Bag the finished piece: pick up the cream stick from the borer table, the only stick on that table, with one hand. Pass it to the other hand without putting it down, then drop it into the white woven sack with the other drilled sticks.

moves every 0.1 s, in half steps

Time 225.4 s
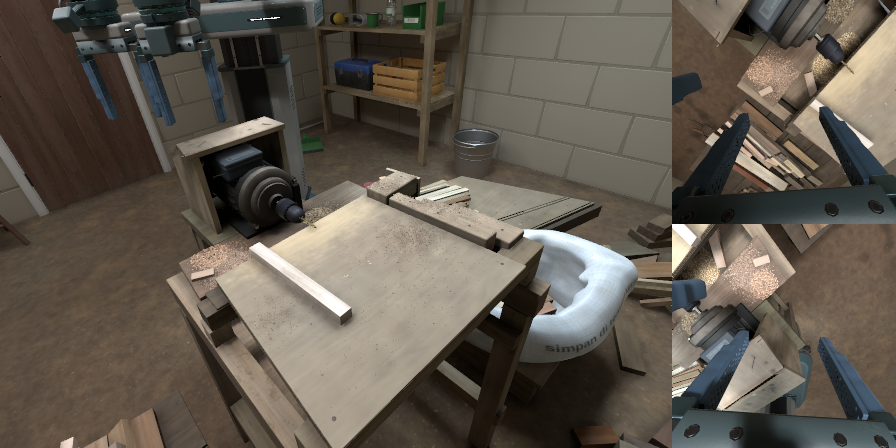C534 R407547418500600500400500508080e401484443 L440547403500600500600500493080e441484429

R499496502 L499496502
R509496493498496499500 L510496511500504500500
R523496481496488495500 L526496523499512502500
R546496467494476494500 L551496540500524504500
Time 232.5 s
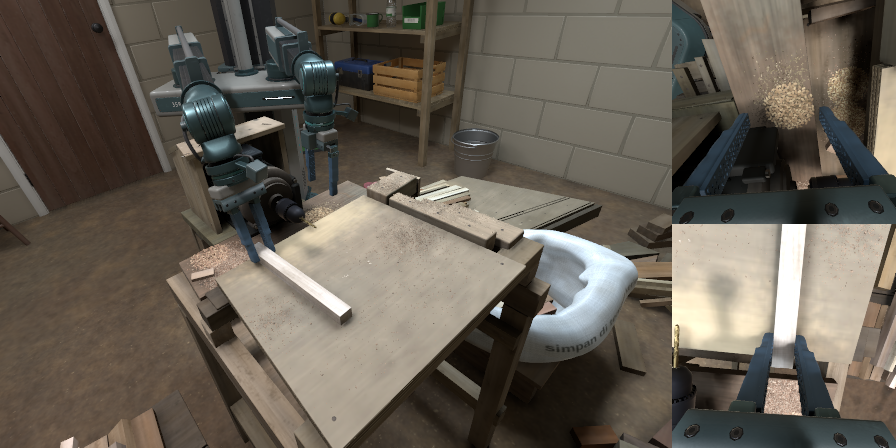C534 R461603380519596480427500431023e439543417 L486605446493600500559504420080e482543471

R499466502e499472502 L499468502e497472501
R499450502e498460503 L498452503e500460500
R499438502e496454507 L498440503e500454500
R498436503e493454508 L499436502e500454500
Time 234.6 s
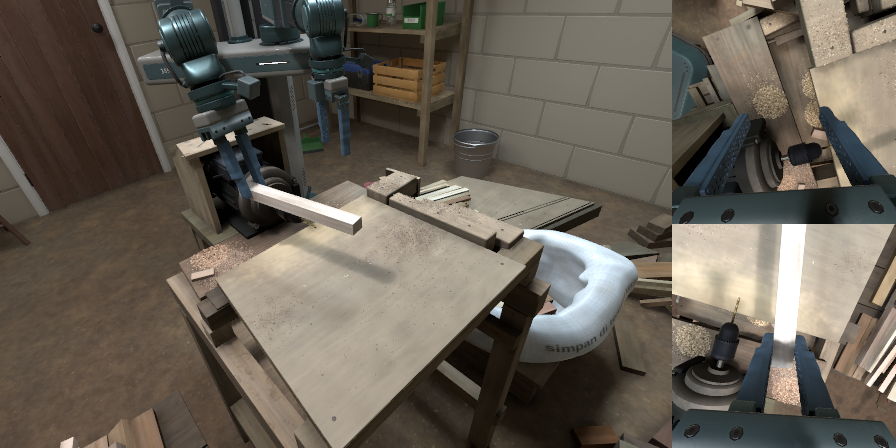C534 R460576393522596485445500417023e437515424 L498578437502600500546499411080e488515464

R496496596500452500500 L594494437501532479500
R499496588500454500500 L584492441502530480500
R500494577499460497500 L573490448503528483500
R506494564500466496500 L559490456502524485500
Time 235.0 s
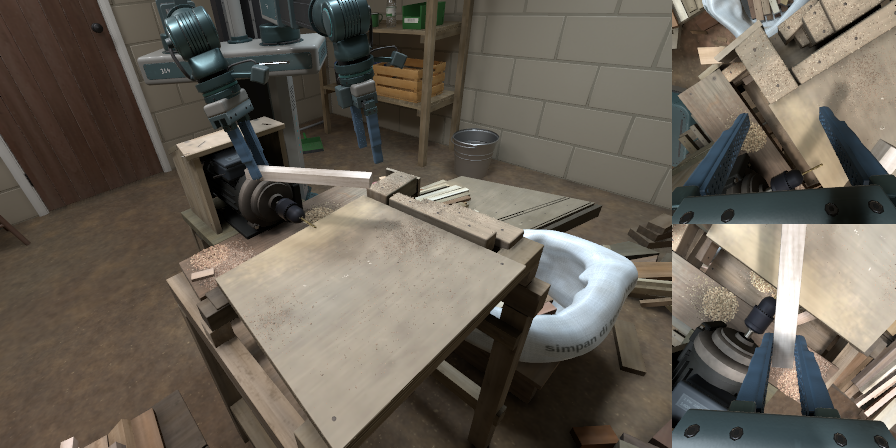C534 R460576410527596492473500404023e434515437 L516578425515599500526496403080e496515450

R510492553500470496500 L548490463501520487500
R520492540499474495500 L532490470503520488500
R530492532499476495500 L520490475503520488500
R535492519499480495500 L505490484503518490500
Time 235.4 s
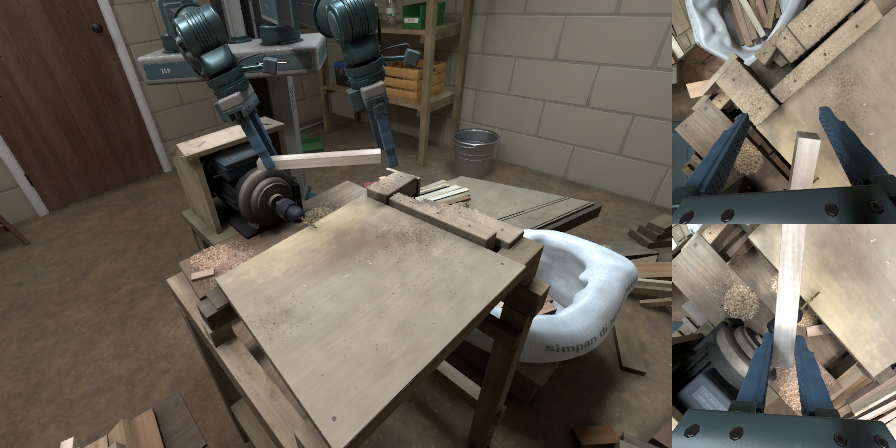C534 R466575418531595497492500400023e435515443 L522577419523597499511497401080e499515444

R535492507499484495500 L495492492502514492500
R534492502500488493500 L489492498501512494500
R528492500499492495500 L486494501502508497500
R520492498499494495500 L486494503502506497500
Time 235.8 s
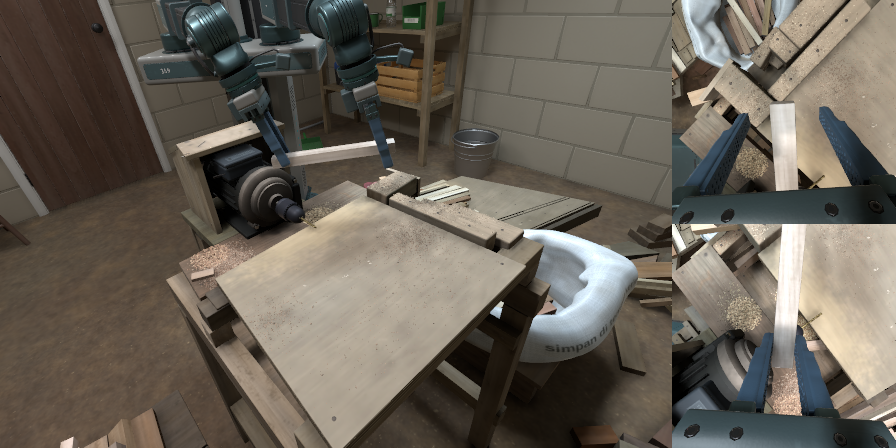C534 R472575418534594499500499400023e440515442 L520576418527596499503498400080e495515443

R514494499 L489494503
R505494499499498497500
L496496502500502500500
L499496502
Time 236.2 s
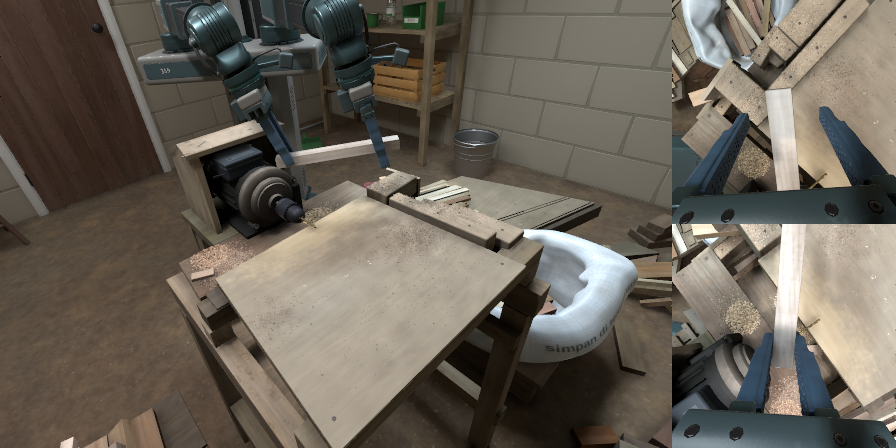C534 R474574417535594499502499400023e441515441 L519576418527596499501499400080e494515443

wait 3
L498496503500500500460
L498496503500500500460
L498496503498500499460
hold
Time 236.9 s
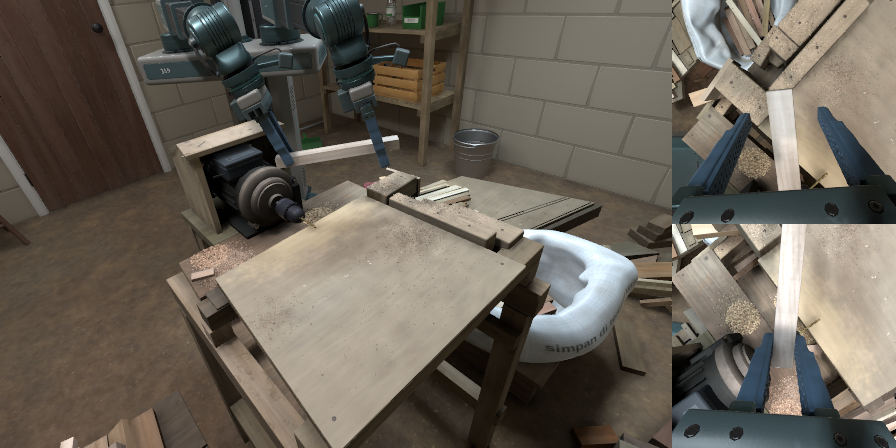C534 R474574417535594499501499400023e441515441 L519576418527596499501499400069e494515444

L498496503500500500460
L499496502500500500460
L499496502500500500460
hold
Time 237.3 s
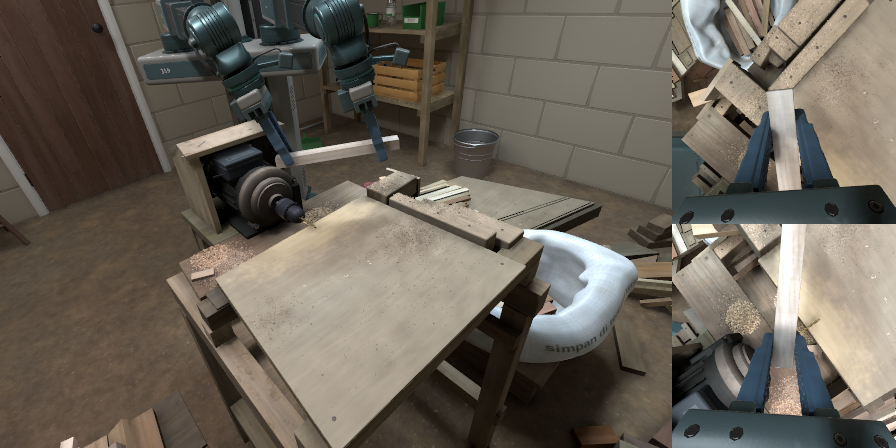C534 R474574417535594499502499400023e441515441 L519576418527596499501498400023e494515444

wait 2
R499496502500500500540
R499496502500500500540
R499496502500500500540
R499496502500500500540
R499496502500500500540
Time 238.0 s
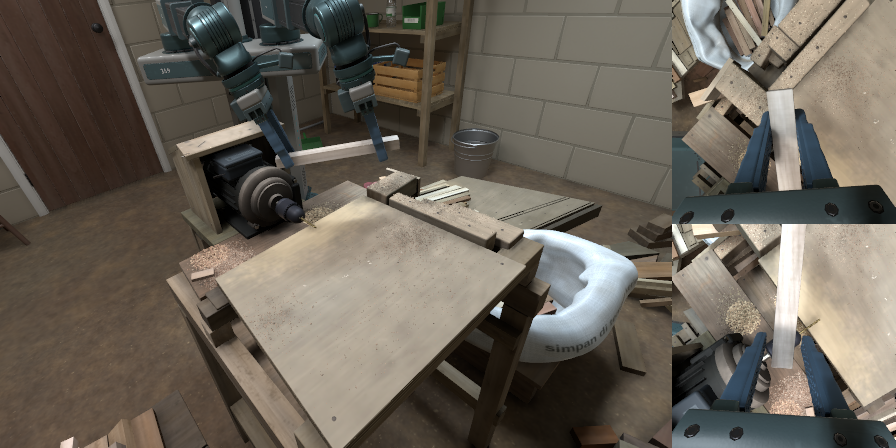C534 R474574417535594500502499400047e441515441 L519576418527596499501499400023e494515444

R498496503500500500536
hold
hold
hold
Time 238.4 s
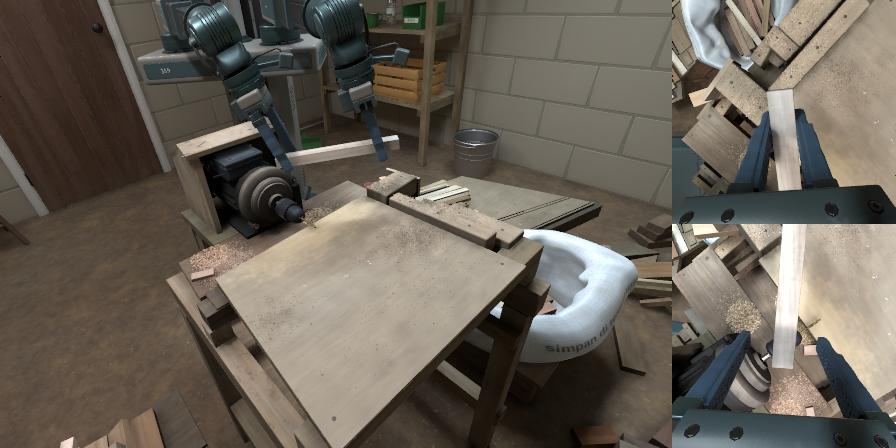C534 R474574417535594500502499400076e441515441 L519576418527596499501499400023e494515444

hold
R497496501 L501496503
R489496498 L511494504
R480498495499500502500 L523494509498498499500
R467498492 L537494513
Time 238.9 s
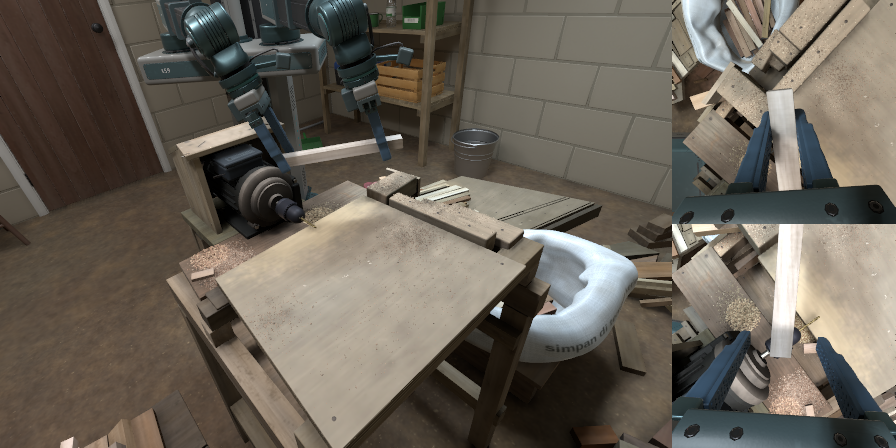C534 R472574417535594500502499400076e439515440 L522576419528596499502498400023e496515444

R455498489501500503500 L554494516499498497500
R438500484500500504500 L579494524
R422500479500500507500 L598494531499498497500
R408500475500500507500 L613494537
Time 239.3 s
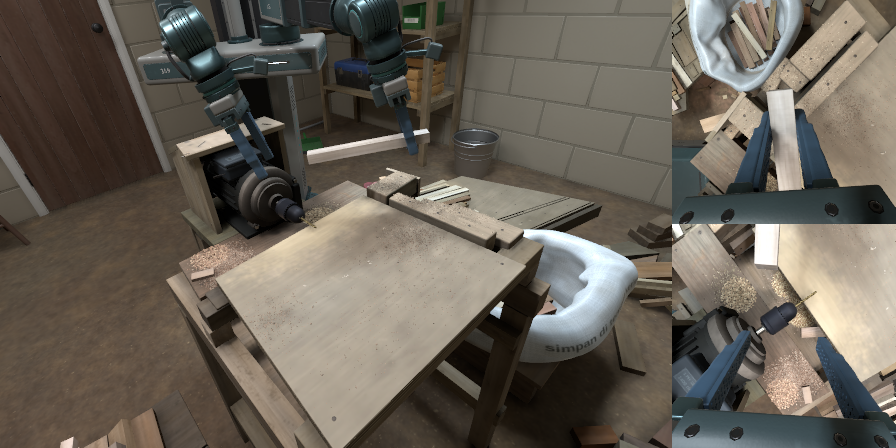C534 R460575413531595500502499400076e431515437 L537576424529596499503498400023e509515448

R400500473500500507500 L621494540498498499500
R399500474500500507500 L624494542498498499500
R398500476500500507500 L626494543499498497500
R397500478500500507500 L626494543499498497500
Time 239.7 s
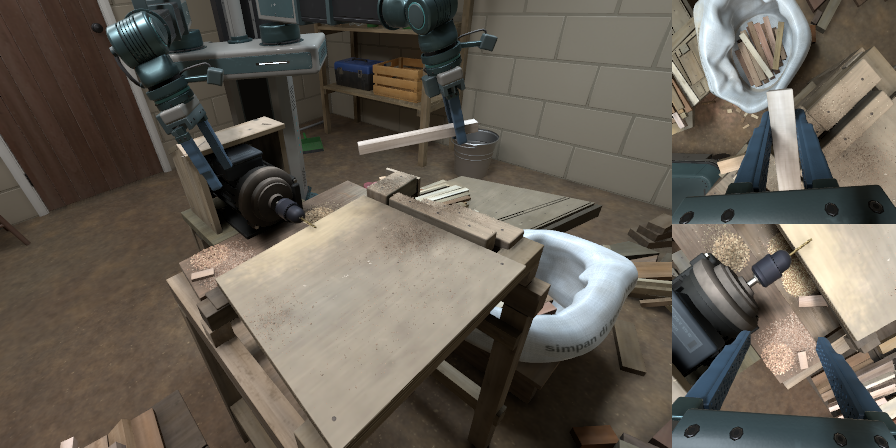C534 R439576407527596500502500400076e415515432 L564576432530595498504497400023e531515455

R397500480500500507500 L623494544
R398500483499500506500 L624494546
R394500486499500506500 L624494546
R392500489500500507500 L625494545499498497500
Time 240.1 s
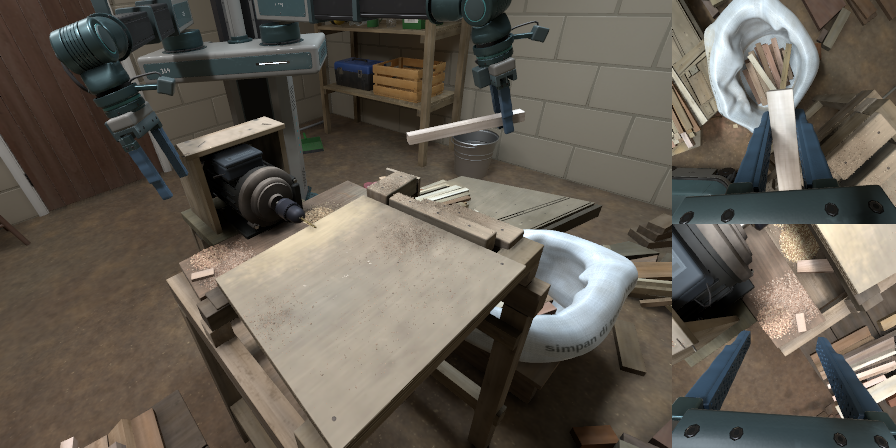C534 R418577403522597500502500400076e399515429 L590575441530595498505497400023e554515462

R395500493500500507500 L623494544
R395500496499500506500 L622494545
R393498496499500506500 L624494546
R391498500500500507500 L624494546
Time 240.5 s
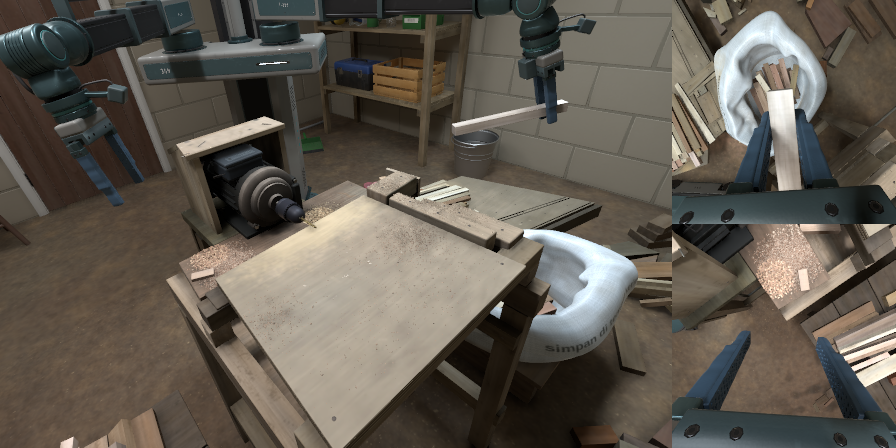C534 R396577402518598500502500400076e382515428 L616575450531595499506497400023e577515468

R393498503500500507500 L622494545
R404498505 L611494541
R415498505500500504500 L596494534499498497500
R430498504500500504500 L577494527
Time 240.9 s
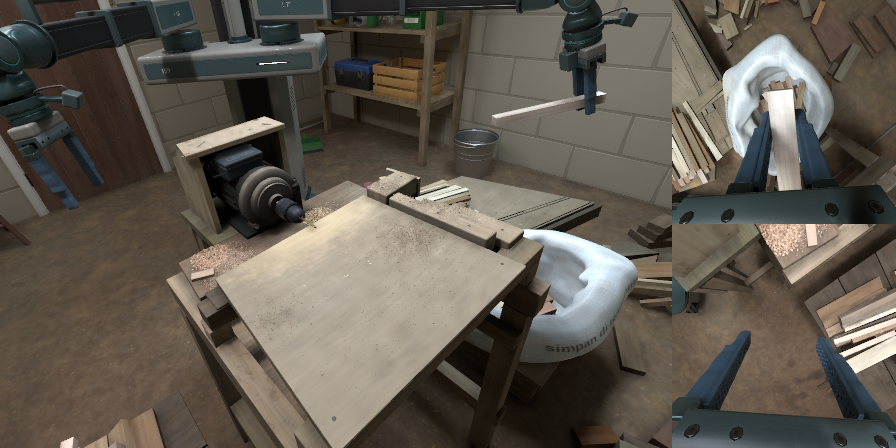C534 R375578402514599500502500400076e367515428 L640575459532595499506496400023e599515475

R445498506 L560494524
R462498505499500502500 L541494518
R475498503499500502500 L526494511
R487498502 L511494504
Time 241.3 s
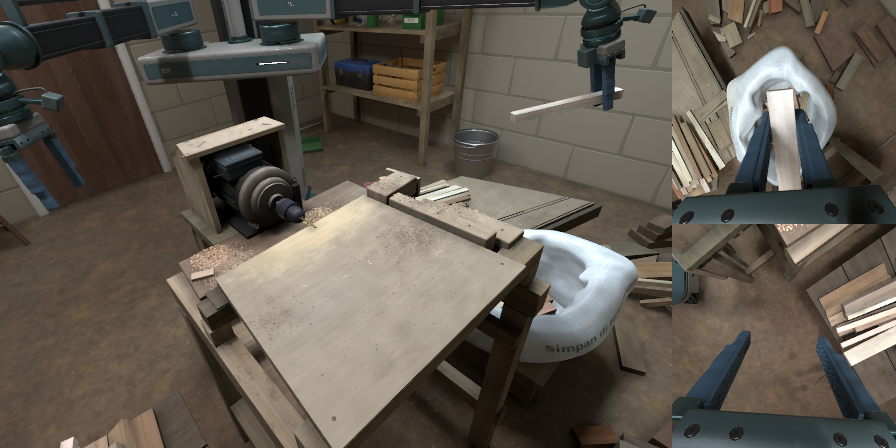C534 R367578403512599500502500400076e360515429 L650575462533595499507496400023e608515477

hold
hold
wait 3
R498496503
hold
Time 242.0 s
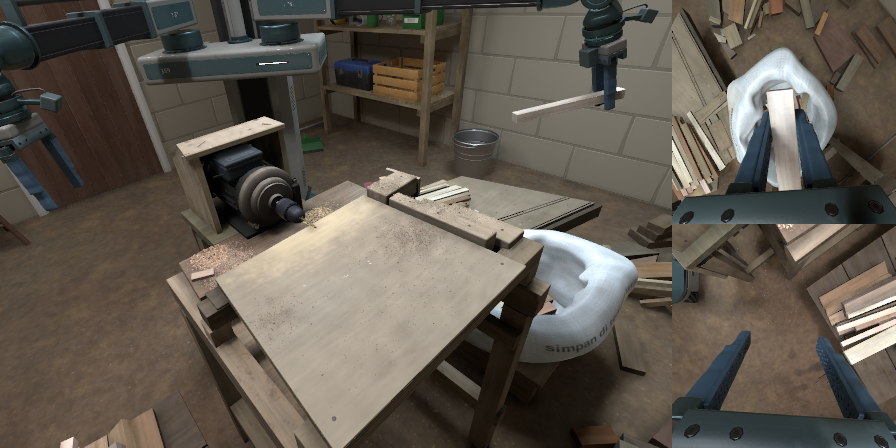C534 R366578403512599500502500400076e360515429 L651575462533594499507496400023e608515477

hold
hold
R499498502 L499496502
R499502502 L498502503
R499510502e501512498 L498508503e502512501
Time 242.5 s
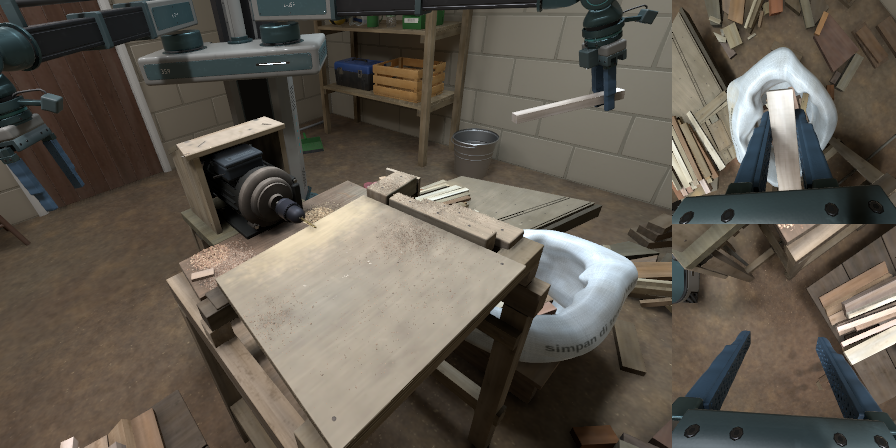C534 R366579403512599500502500400076e360516429 L651576462533595499507496400023e609516477

R499518502e501520498 L499516502e502520501
R499524502e501526498 L499522502e503526499
R499530502e501534498 L499528502e502534501
R499536502e501538498 L497534501e502538501
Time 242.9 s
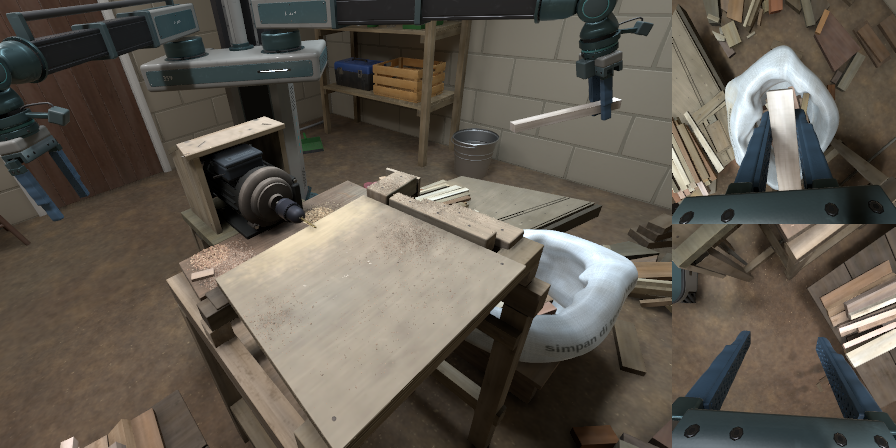C534 R366585403512599500502500400076e360521429 L651582462533595499507496400023e609521477

R499542502e501544498 L497542501e503544499
R497550501e503546499 L497548501e504546500
R497554501e504546498 L499552502e509546501
R499556502e503546499 L499552502e509546501
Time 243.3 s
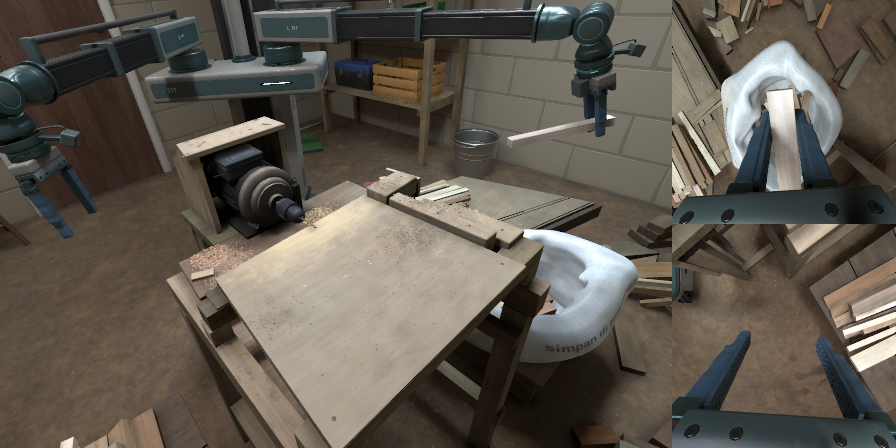C534 R366595403512599500502500400076e360531429 L651592462531595499507496400023e609531477

R498556503e503546499 L498552503e504546500
R498556503e503546499 L498552503e504546500
R499554502e501546498 L499550502499500497500e502546501
R499556502e501546498 L499552502e503546499
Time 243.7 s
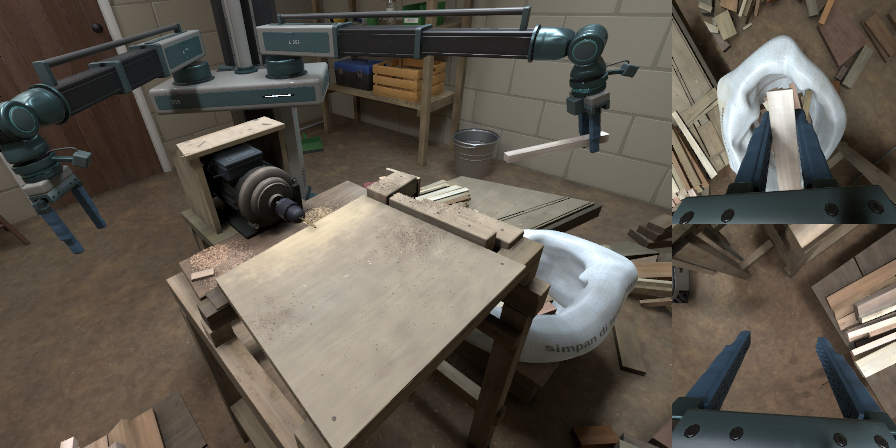C534 R366604403511599500502500400076e360541429 L651602462531595499507496400023e610541477

R499556502e501546498 L499552502e503546499
R497556501e501546498 L499552502e501546498
R497556501e501546498 L497552501e501546498
R499556502e501546498 L497552501e500546500
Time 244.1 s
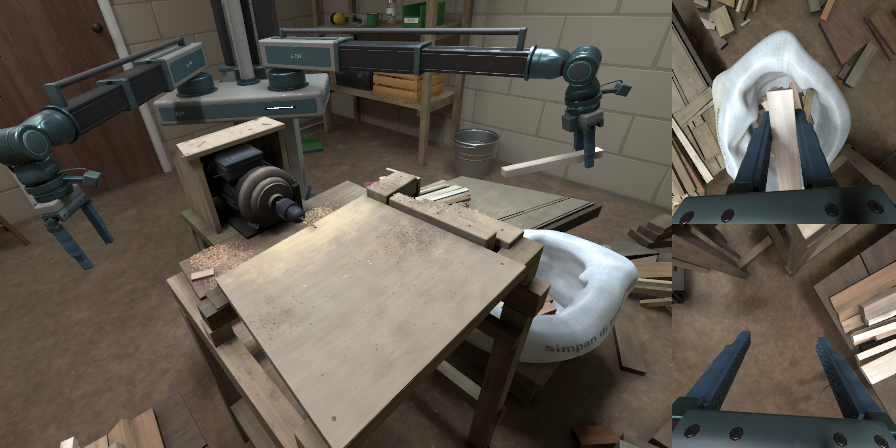C534 R366615403511599500502500400076e360551429 L651612462531595499507496400023e610551477

R499556502e501546498 L499552502e500546500
R499556502e501546498 L499552502e503546499
R499558502e501546498 L499554502e503546499
R499554502e501546498 L499550502e500546500
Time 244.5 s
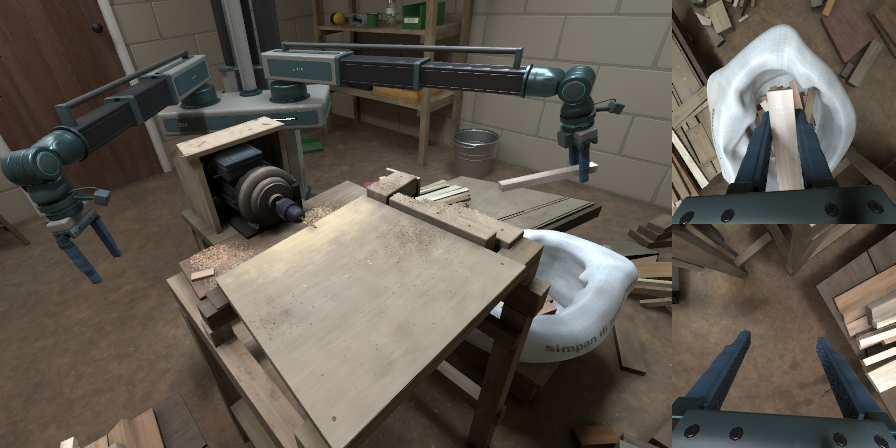C534 R366625403511599500502500400076e360561429 L651622462531595499507496400023e610561477

R499556502e501546498 L499550502e500546500
R497556501e501546498 L497552501e500546500
R497556501e501546498 L497552501e503546499
R499556502e501546498 L499552502e503546499
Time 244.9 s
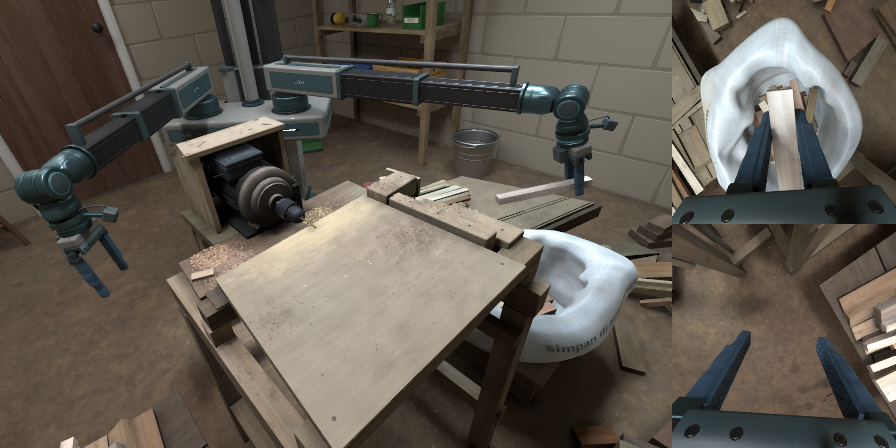C534 R366634403511599500502500400076e360571429 L651632462531595498507496400023e610571477

R499554502e501546498 L499550502e500546500
R499558502e503546499 L499554502e503546499
R499558502e501546498 L499552502e503546499
R499556502e501546498 L499552502e503546499
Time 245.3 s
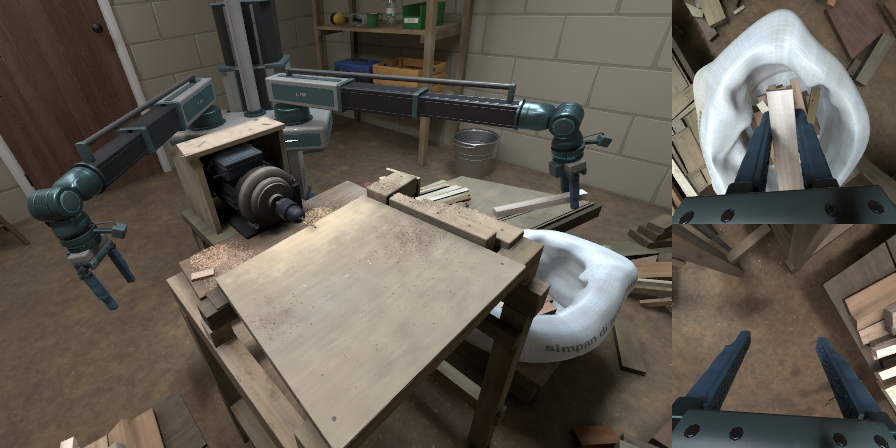C534 R366645403511599500502500400076e360581429 L651642462531595499507496400023e610581477

R499554502e501546498 L499550502e500546500
R499556502e501546498 L497552501e501546498
R499556502e501546498 L497552501e503546499
R500556500e502546497 L499552502e503546499
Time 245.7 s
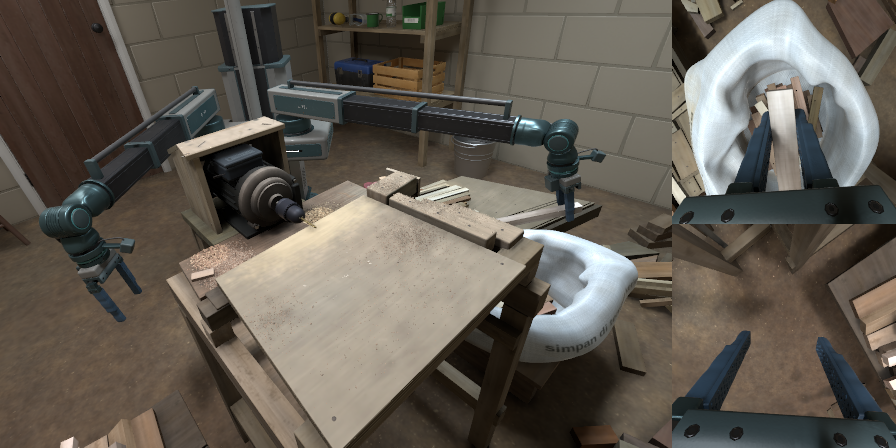C534 R366655403511599500502500400076e360591429 L650652462531595499507496400023e610591477

R500554500e501546498 L499550502e503546499
R499554502e501546498 L499550502e503546499
R497554501e501546498 L499550502e501546498
R497556501e501546498 L500552500e503546499
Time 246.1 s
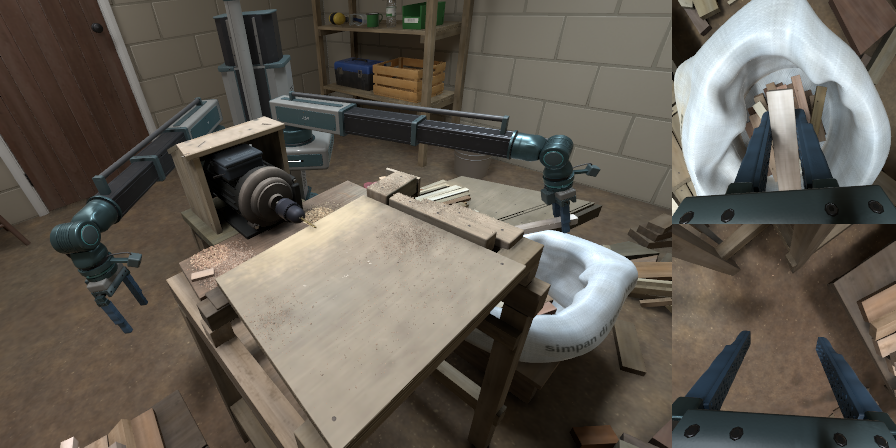C534 R366664403511599500502500400076e360601429 L651662462531595499507496400023e609601477

R499556502e501546498 L500552500e503546499
R499552502e501546498 L499548502e500546500
R500546500e499546497 L499542502e495546501
R500538500e499540497 L497534501e493540500
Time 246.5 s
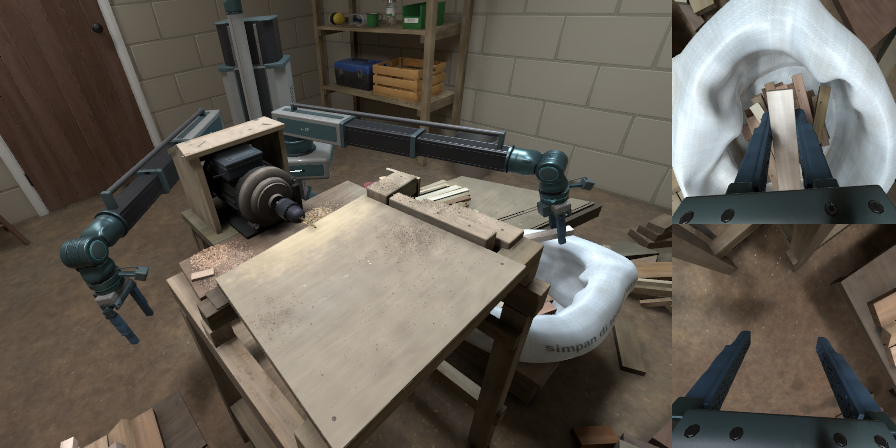C534 R366674403512599500502500400076e360611429 L651672462532595499507496400023e609611477

R499526502e498528499 L497522501e496528500
R499514502e500518500 L499512502e500518500
R499506502e501510498 L500504500e503510499
hold
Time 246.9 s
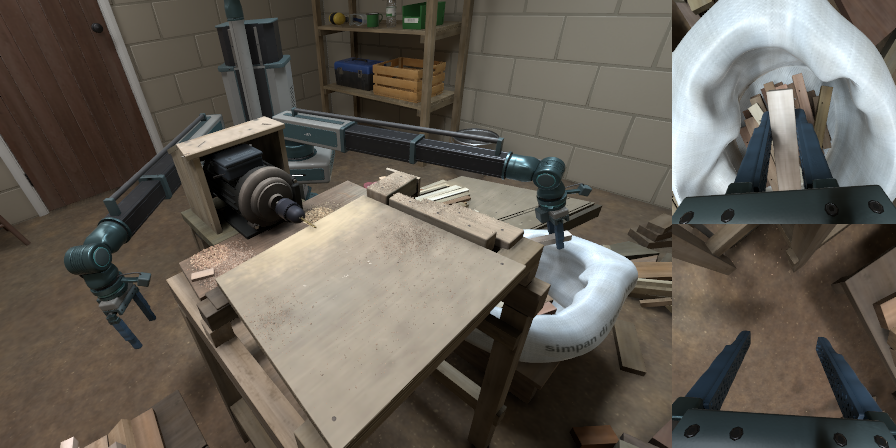C534 R366678403512599500502500400076e360615429 L651675462532595499507496400023e609615477

hold
hold
R499500502 L499498502
R499510502e501514498 L499508502e500514500
R498522499e501526498 L499520502e500526500
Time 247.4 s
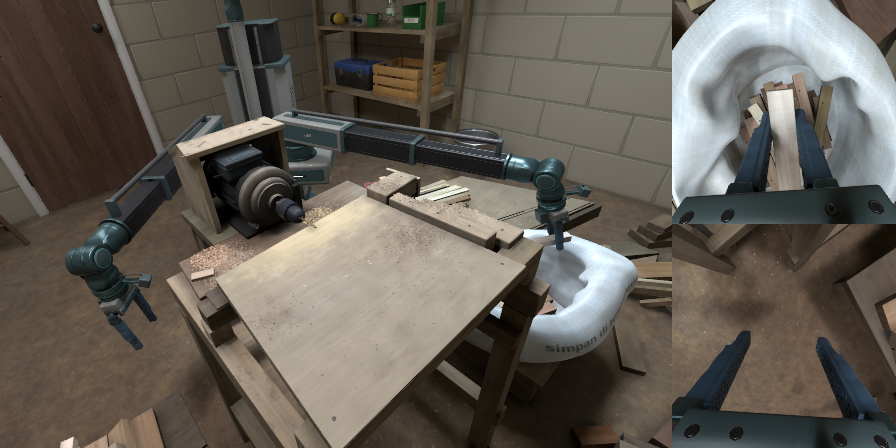C534 R366679403512599500502500400076e360616429 L651677462532595498507496400023e609616477

R498536499e502536497 L499534502e500536500
R499546502e501544498 L499544502e503544499
R499556502e504548500 L499554502e507548500
R500558500e505546499 L500556500e508546498
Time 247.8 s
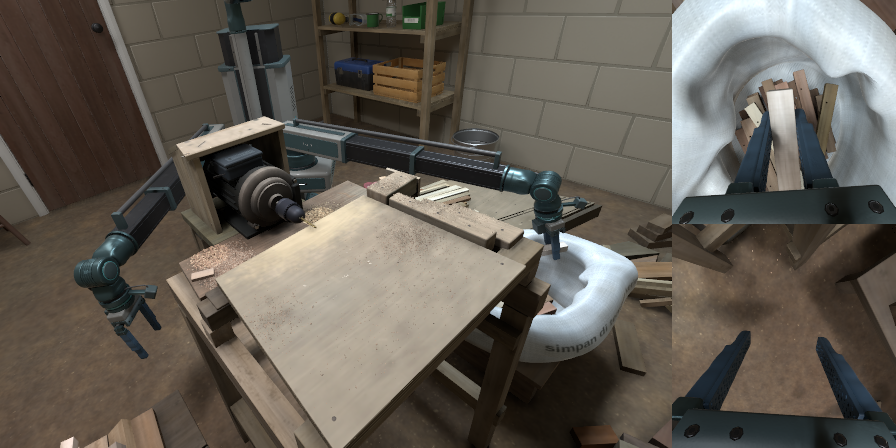C534 R366689403512599500502500400076e360625429 L651686462531595499507496400023e609625477

R500554500e504546498 L500552500e505546499
R499556502e501546498 L499552502e503546499
R499554502e501546498 L497550501e500546500
R499556502e501546498 L497552501e503546499
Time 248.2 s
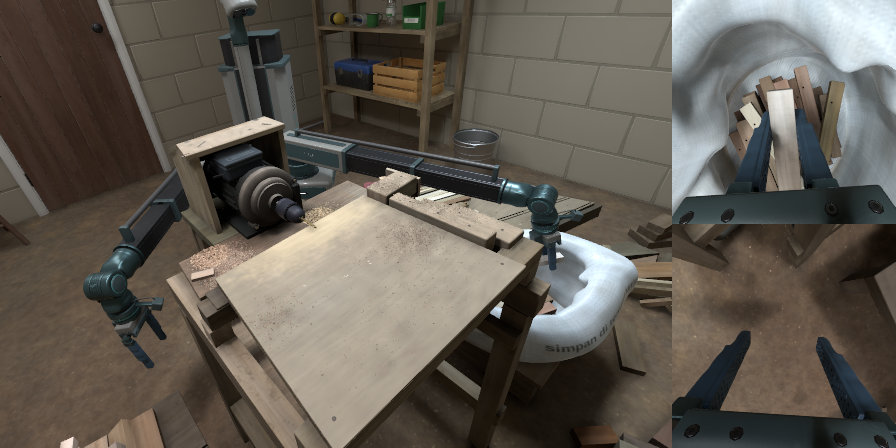C534 R366699403511599500502500400076e360635429 L650697462531595498507496400023e610635477

R500554500e501546498 L499550502e501546498
R500556500e501546498 L499552502e503546499
R500556500e501546498 L500552500e503546499
R499554502e501546498 L500550500e503546499
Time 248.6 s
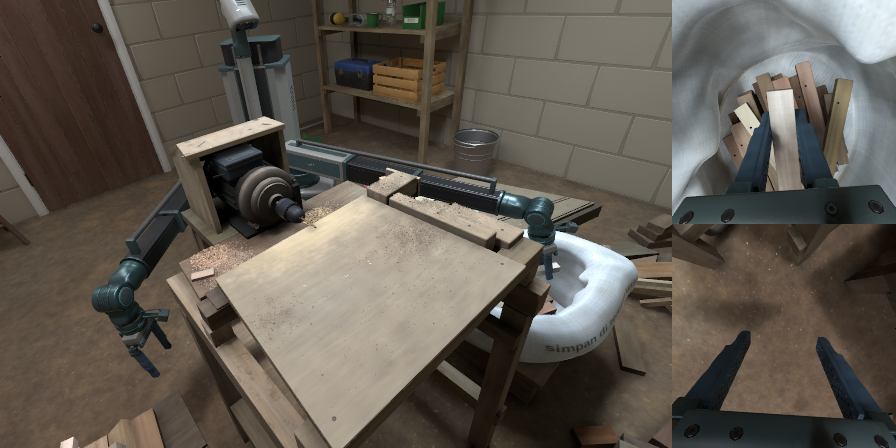C534 R366709403511599500502500400076e360645429 L651707462531595499507496400023e610645477

R497556501e501546498 L500552500e503546499
R497554501e501546498 L499550502e500546500
R500550500e501546498 L499546502e500546500
R500542500e498546499 L499538502e493546500
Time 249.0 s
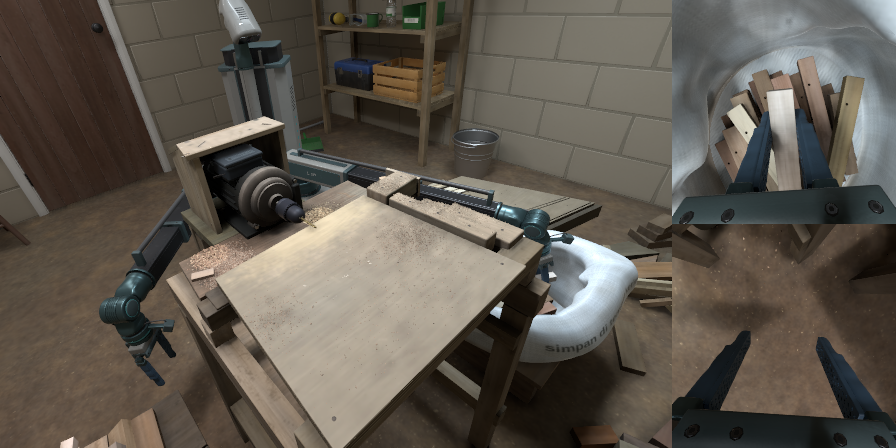C534 R366719403512599500502500400076e360655429 L651716463532595499507496400023e609655477

R500528500e498532499 L498524499e496532500
R499510502e500514500 L498508499e498514499
hold
hold
hold
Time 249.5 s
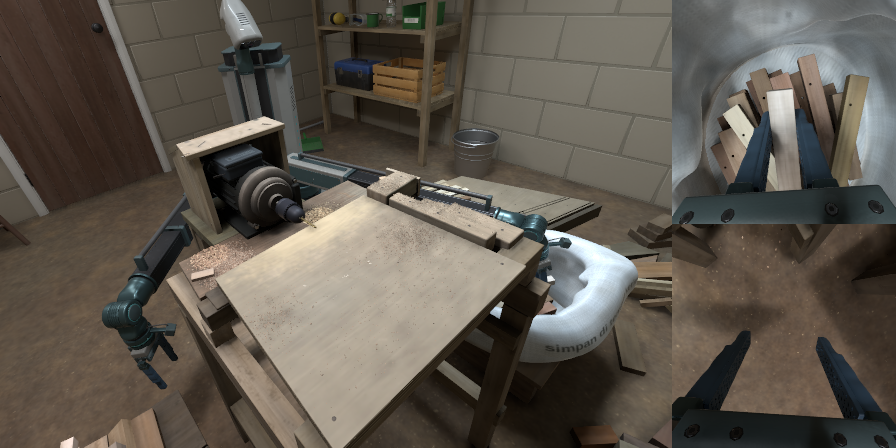C534 R366722403512599500502500400076e360659429 L650719462532595498507496400023e609659477

hold
L500496500500500500533
hold
hold
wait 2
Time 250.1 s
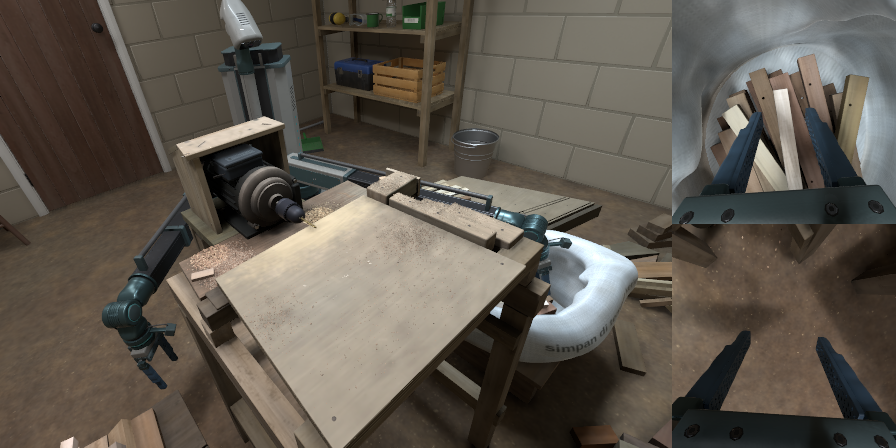C534 R366722403512599500502500400076e360659429 L651719462532595499507496400055e609659477

hold
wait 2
R500494500 L499492502
R500486500e501488498 L499484502e499488502
R500472500e501474498 L499470502e500474500
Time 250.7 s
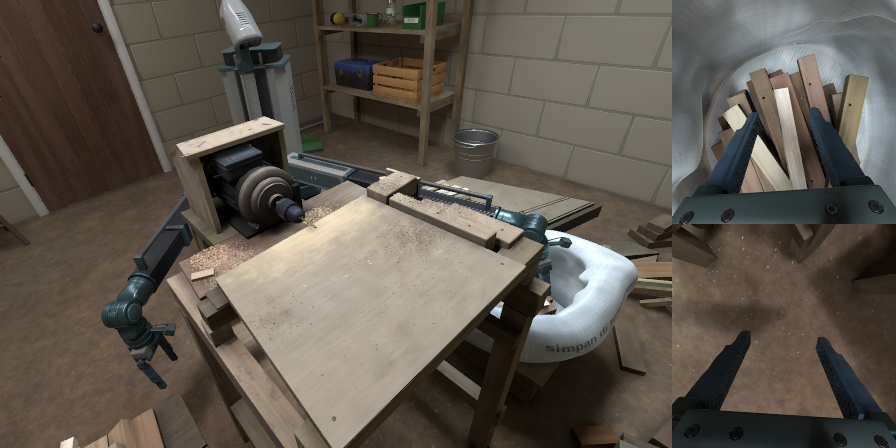C534 R366721403512599500502500400076e360659429 L650718462532595499507496400056e609659477

R499456502e501462498 L500454500e499462502
R499444502e498454499 L500440500e496454500
R499438502e497454498 L500436500e493454500
R500438500e497454498 L499438502e495454501
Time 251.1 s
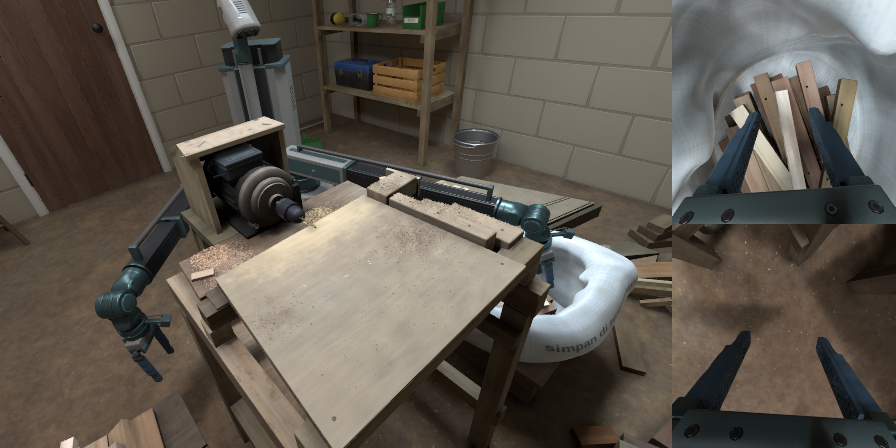C534 R366712403513599500502500400076e359650429 L650709462533594499507496400056e608650477

R500438500e499454497 L499438502e497454501
R498438499e499454497 L500438500e497454501
R497438501e499454497 L500438500e498454499
R499440502e501454498 L500440500e500454500
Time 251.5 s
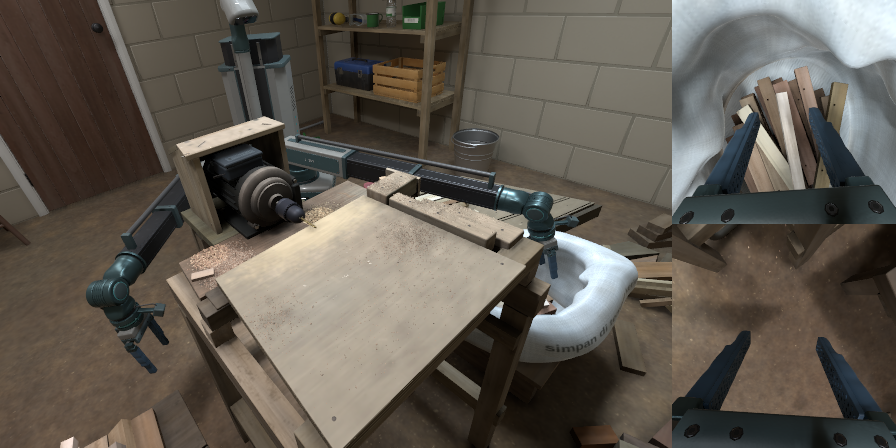C534 R366702403513599500502500400076e359640429 L651699462534594499507496400056e608640477

R499438502e501454498 L499438502e497454501
R500438500e501454498 L499438502e497454501
R500444500e501454498 L499444502e502454501
R500454500e505458499 L500456500e507458500
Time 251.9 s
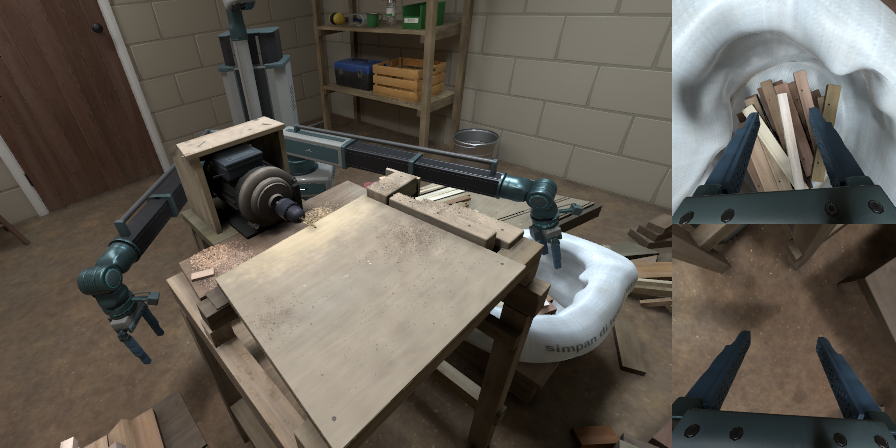C534 R366692403513599500502500400076e359630429 L650689462533594499507496400056e608630477

R499472502e504476498 L500472500e507476500
hold
hold
hold
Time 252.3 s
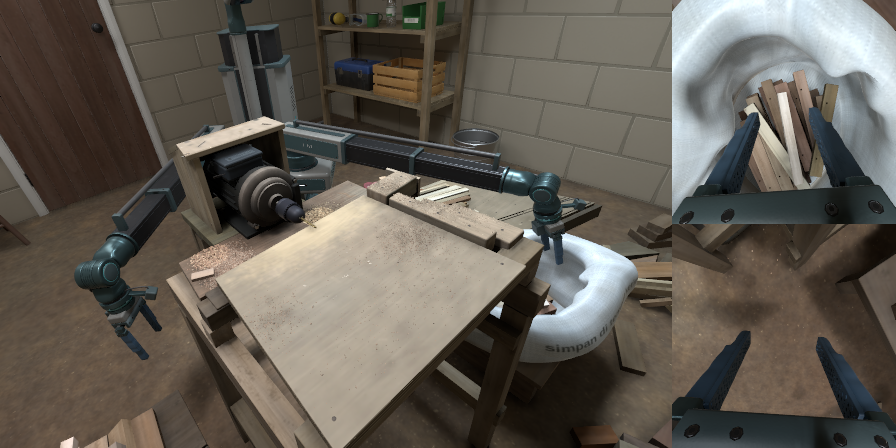C534 R366689403512599500502500400076e360626429 L651686462532595499507496400056e609626477

hold
hold
hold
hold
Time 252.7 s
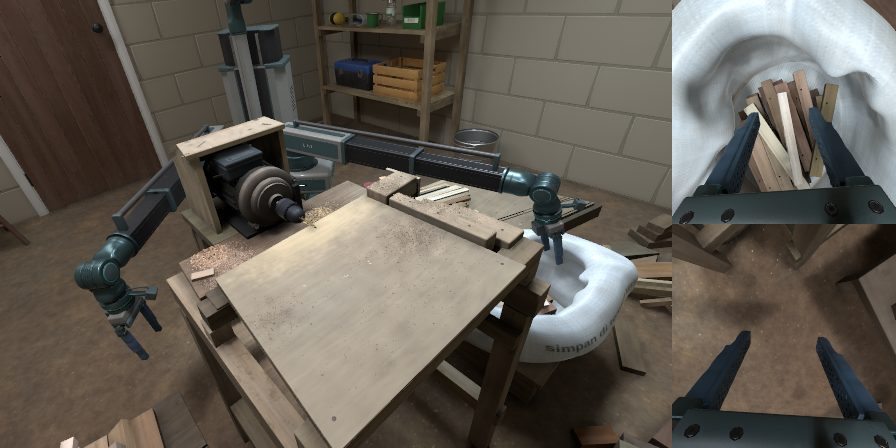C534 R366689403512599500502500400076e360626429 L651686462532595499507496400056e609626477

hold
hold
hold
hold
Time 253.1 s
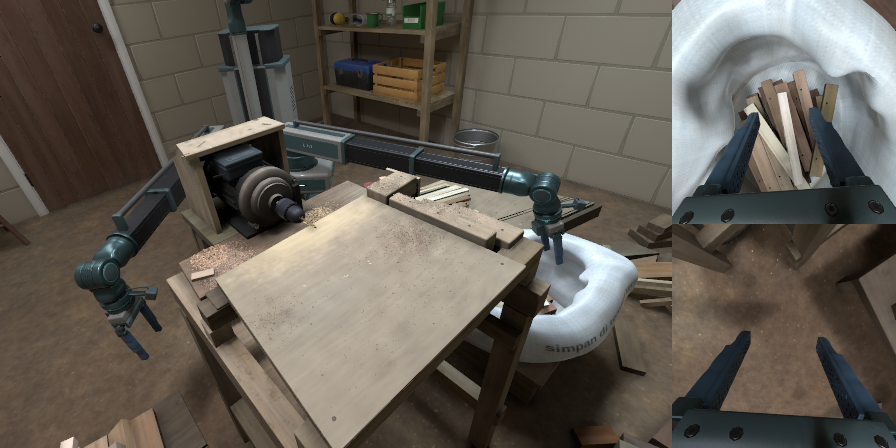C534 R366689403512599500502500400076e360626429 L651686462532595499507496400056e609626477

done
